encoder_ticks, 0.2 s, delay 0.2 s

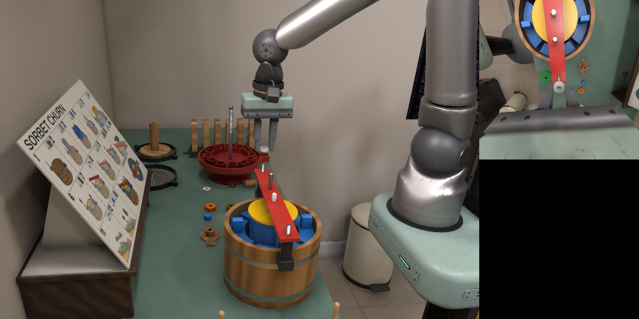R joints -30 8 -52 122 8 54 64, 402 -122 273, 0 0 -100, 100 0 0, 21. Torso joints 534. Base. Camera 595 734 632, -14 -90 -41, -99 14 3
1708,2135,1456,3433,2137,2659,2772,21,534,0,0,2048

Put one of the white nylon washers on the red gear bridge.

1724,2182,1459,3461,2192,2606,2720,0,534,0,0,2048
